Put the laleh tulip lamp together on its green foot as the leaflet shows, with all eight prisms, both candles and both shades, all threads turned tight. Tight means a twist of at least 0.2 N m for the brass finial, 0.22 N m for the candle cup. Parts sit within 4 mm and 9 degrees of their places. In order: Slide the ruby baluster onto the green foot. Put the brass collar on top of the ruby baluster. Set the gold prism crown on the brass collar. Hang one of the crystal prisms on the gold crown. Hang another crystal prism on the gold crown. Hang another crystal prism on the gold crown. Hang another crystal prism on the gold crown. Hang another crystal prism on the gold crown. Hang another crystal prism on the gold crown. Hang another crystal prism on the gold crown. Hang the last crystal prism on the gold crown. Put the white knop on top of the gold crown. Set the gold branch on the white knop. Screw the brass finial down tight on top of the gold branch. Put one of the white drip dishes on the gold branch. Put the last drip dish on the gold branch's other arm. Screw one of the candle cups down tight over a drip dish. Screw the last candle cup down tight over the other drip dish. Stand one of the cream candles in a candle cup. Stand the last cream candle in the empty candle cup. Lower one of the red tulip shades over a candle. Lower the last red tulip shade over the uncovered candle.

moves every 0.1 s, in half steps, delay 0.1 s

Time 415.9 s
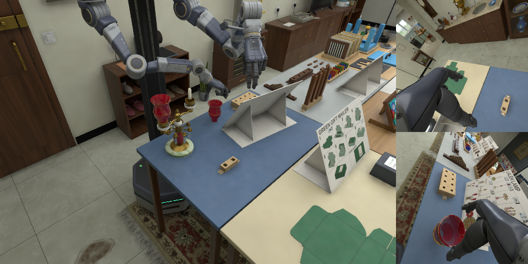C539 R525688568500600500594500533096t515488623i524606624m506606625r490540566l479539559e433627530 L548610474501600499492501600096t515510623i524397625m506396625r490460566l479460559e549613554

R508560500500498500500
R508556498
R508538496
Re483506487
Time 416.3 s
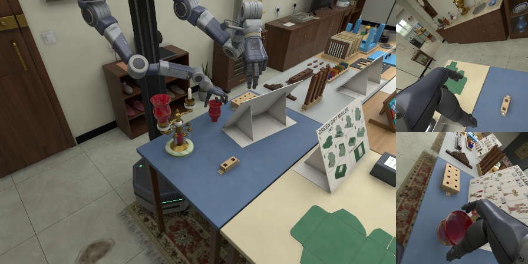C539 R525699568500600500594500534096t515488623i524606624m506606625r490540566l479539559e434629534 L548610474501600499492501600096t515510623i524397625m506396625r490460566l479460559e549613555

hold
hold
Rt500509501i500496501m500496500
Rt500517501i500488501m500488500
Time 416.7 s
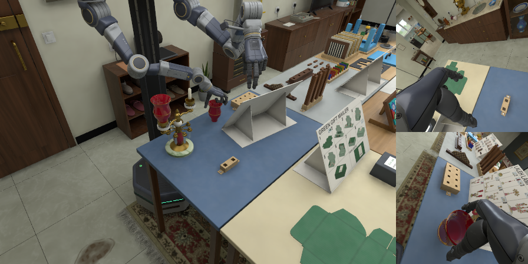C539 R525699568500600500594500534096t515488623i524606624m506606625r490540566l479539559e434628534 L548610474501600499492501600096t515510623i524397625m506396625r490460566l479460559e549613554

Rt500516501i500488501m500488500
Rt500513500i500488500m500488500
Ri500489500m500488500
Rt500504500i500501500m500497500
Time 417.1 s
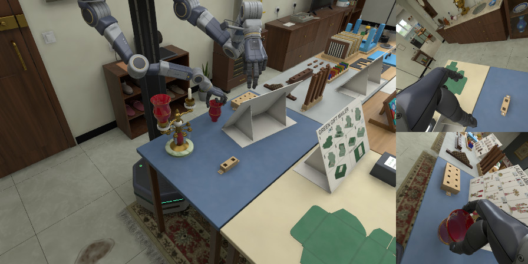C539 R525699568500600500594500534073t515505624i524592625m506592625r490540566l479539559e434628534 L548610474501600499492501600096t515510623i524397625m506396625r490460566l479460559e549613554

Rt500510500i500499500r500500499l500500499
Rt501517500i499497501m500499500r500500497l501500497
R508504496t501518500i499491501m500495500
R508498496t501515499i499490501m500493499r500500497
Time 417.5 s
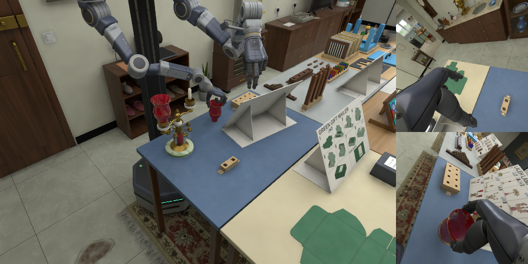C539 R525699568500600500594500534069t515509624i524594625m506591625r490540564l479539558e434628534 L548610474501600499492501600096t515510623i524397625m506396625r490460566l479460559e549613554

R506480496t501515499i499487501m500491499r500500497l501500497
R504458496502500500500
R502430494502500498500r500500497
R499410488502498496500r500500497l500500498
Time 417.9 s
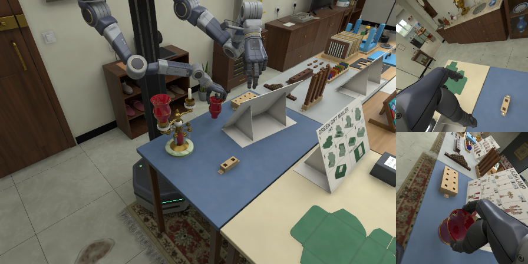C539 R525691568501600501594499534067t515509624i524593625m506590625r490540561l480539555e433628531 L548610474501600499492501600096t515510623i524397625m506396625r490460566l479460559e549613554

R493402484502498496500e465494454
R487402479502500496500e465490454
R480406473502500498500r500501498l500501499e463492456
R474410464502500498500e460492458
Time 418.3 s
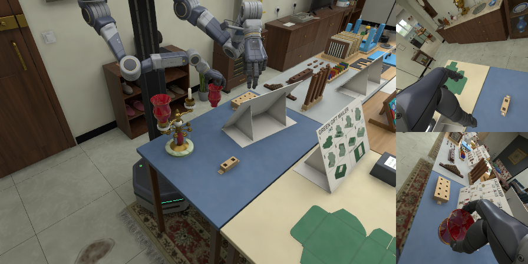C539 R522668565505600502594494534067t515509624i524593625m506590625r490540558l479539553e428625523 L548610474501600499492501600096t515510623i524397625m506396625r490460566l479460559e549613555

R468414460502500498500e454492459
R465416454502498496500r499501499l500501499e452492461
R461422450502498496500e448494461
R457428445502500498500e448492463
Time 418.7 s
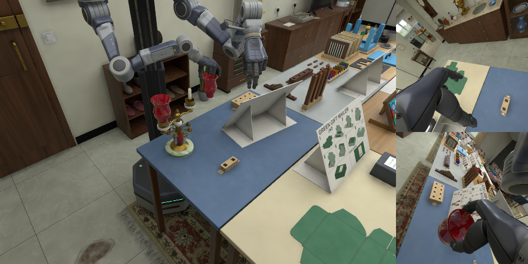C539 R513649556509600503594491534067t515509624i524592625m506590625r490541557l479541552e421623515 L548610474501600499492501600096t515510623i524397625m506396625r490460566l479460559e549613555

R455428443502500498500r500501499l500501499e448490465
R455428445502498498500e448488467
R455428445502498498500e448484467
R455430443502500496500e448482471
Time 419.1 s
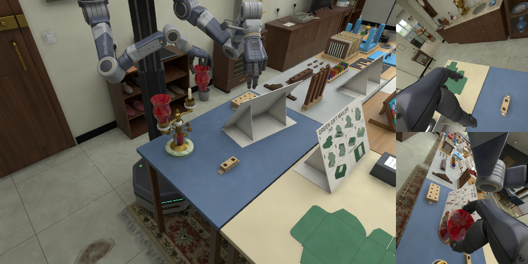C539 R502632544512599504593487534067t515509624i524592625m506590625r490542556l478542551e412620508 L548610474501600499492501600096t515510623i524397625m506396625r490460566l479460559e549613555

R453432441502500496500
R453434441504498498500
R457450447504498498500
R465470454
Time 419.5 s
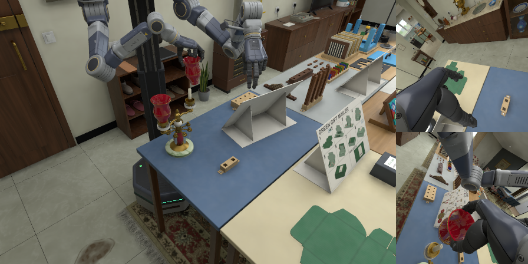C539 R491617531515599506593484533067t515509624i524592625m506590625r490542556l478542551e403616502 L548610474501600499492501600096t515510623i524397625m506396625r490460566l479460559e549613555

R478498469502500498500
R491524481
R499544490
R504554494
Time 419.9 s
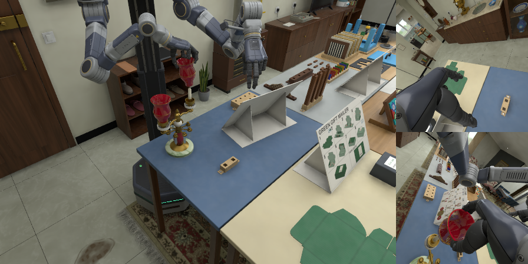C539 R486618526517598506593482533067t515509624i524592625m506590625r490542556l478542551e397618502 L548610474501600499492501600096t515510623i524397625m506396625r490460566l479460559e549613555

R506556496
R506556496e461532524
R504552496
R504546498
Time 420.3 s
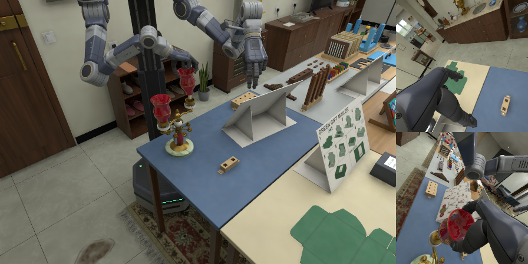C539 R486630526516598507593482533067t515509624i524592625m506590625r490542556l478542551e393624507 L548610474501600499492501600096t515510623i524397625m506396625r490460566l479460559e549613555

R504528498
hold
hold
hold
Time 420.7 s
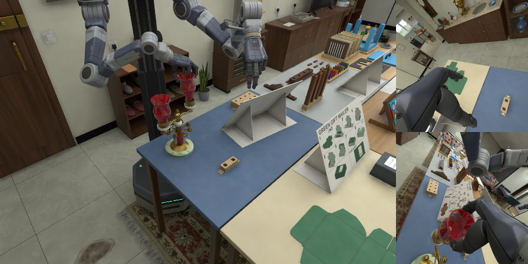C539 R486635526517598507593482533067t515509624i524592625m506590625r490542556l478542551e391627510 L548610474501600499492501600096t515510623i524397625m506396625r490460566l479460559e549613555

hold
hold
R506502496
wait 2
R504502496
hold
R504504496
R502508498500500498500
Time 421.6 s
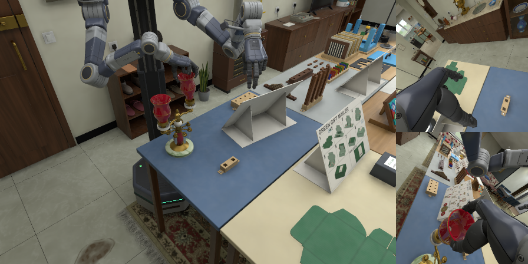C539 R486635526517598507593482533067t515509624i524592625m506590625r490542556l478542551e391627509 L548610474501600499492501600096t515510623i524397625m506396625r490460566l479460559e549613555

R500510498500500496500
R500508498500500496500
R504508498500500496500
R508510498
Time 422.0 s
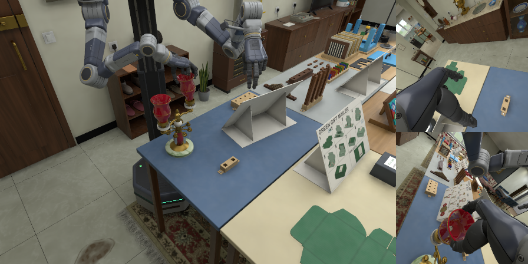C539 R485636526519598506592480533067t515509624i524592625m506590625r490542556l478542551e389629511 L548610474501600499492501600096t515510623i524397625m506396625r490460566l479460559e549613555

R508512498
R508514498
R504512496
R500508496
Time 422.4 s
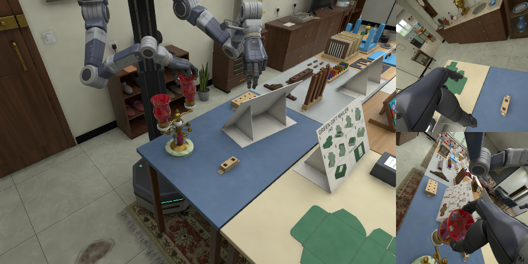C539 R486638526520598506592479533067t515509624i524592625m506590625r490542556l478542551e389630513 L548610474501600499492501600096t515510623i524397625m506396625r490460566l479460559e549613555

R498504496
R498506494
R502506496500498502500
R510506499498498506500
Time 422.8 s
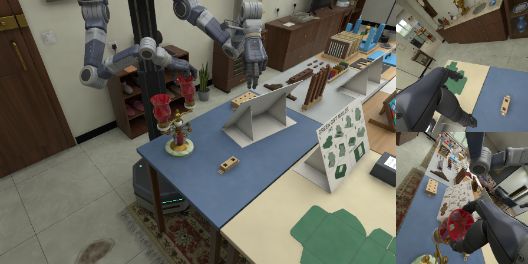C539 R485639526520598506592479533067t515509624i524592625m506590625r490542556l478542551e388631513 L548610474501600499492501600096t515510623i524397625m506396625r490460566l479460559e549613555

R514506499497500510500
R516506501497500510500t502516499i498489500m501493499r500501500
R516506501497500510500
R516506501495500510500
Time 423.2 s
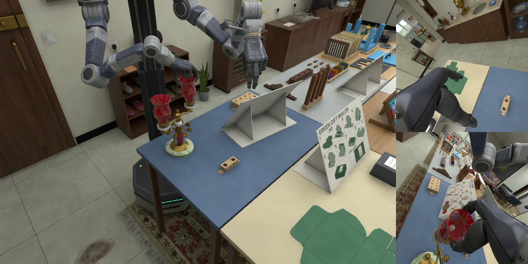C539 R487640527514599504593486534067t516509624i524592625m506590625r490543556l478542551e391629511 L548610474501600499492501600096t515510623i524397625m506396625r490460566l479460559e549613555

R516506501495500510500
R516506501497500510500
R516504503497500510500
R514504501498500508500
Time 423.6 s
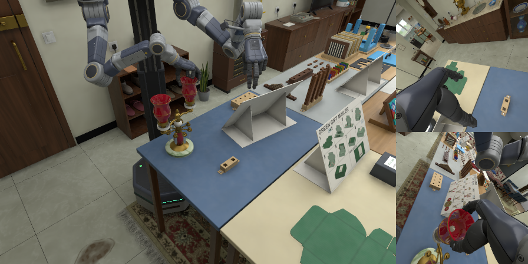C539 R489641527506600501594494534067t516509624i523591625m506590625r490543556l478542551e396625508 L548610474501600499492501600096t515510623i524397625m506396625r490460566l479460559e549613555

hold
R506504496500500502500t500516499
R504504496
hold
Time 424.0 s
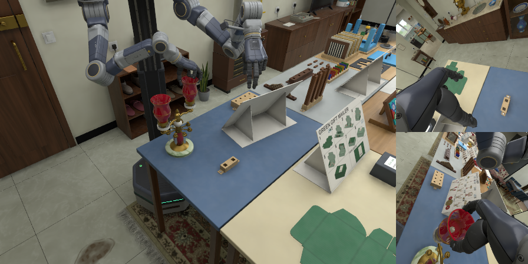C539 R490641528503600500594497534067t516509624i523591625m506590625r490543556l478542551e399624507 L548610474501600499492501600096t515510623i524397625m506396625r490460566l479460559e549613555

Rt500508500i499495501m500497500
Rt501500500i500499500m500499500
Rt500498500i500501500m500501500
Rt500498500i500502500m500503500
Rt500497500i500504500m500504500
Rt500490500i500507500m500508500r500499502l500499501
Rt499483499i500513498m500513500r500497503l501498505
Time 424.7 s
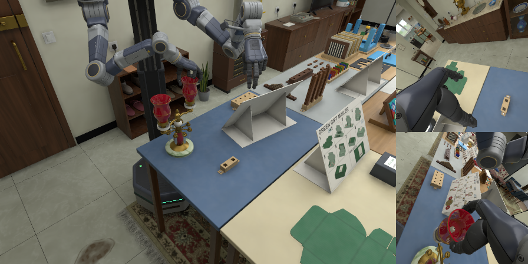C539 R490641527503600500594497534075t516505624i524596625m506594625r490543556l478542551e399624507 L548610474501600499492501600096t515510623i524397625m506396625r490460566l479460559e549613555

Rt499486499i500509499m500510500r500499505l500499504
R504498498i500503500m500505500r500499503l501498504
R504486498r500500502l500499504
R504466496r500500502l501499504
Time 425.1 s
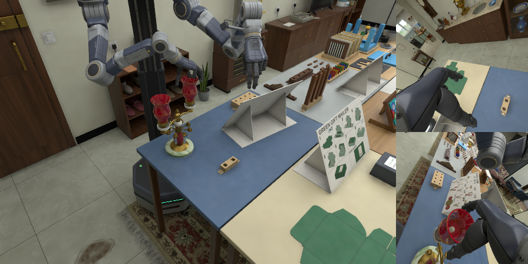C539 R490640528503600500594497534096t515489623i524606624m506604625r490541561l478539555e399624507 L548610474501600499492501600096t515510623i524397625m506396625r490460566l479460559e549613555

R504440496r500500502
R504420498r500500502e506456468
R504410498r500500502l500500501
R506406496r500500502
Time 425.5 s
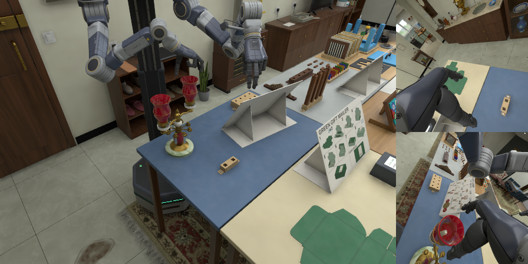C539 R489625527504600500594497534096t515489623i524605625m506604625r490541563l479539559e403617502 L548610474501600499492501600096t515510623i524397625m506396625r490460566l479460559e549613555

R506404496r500500502
R506414498
R506434500r500499501
R506460498
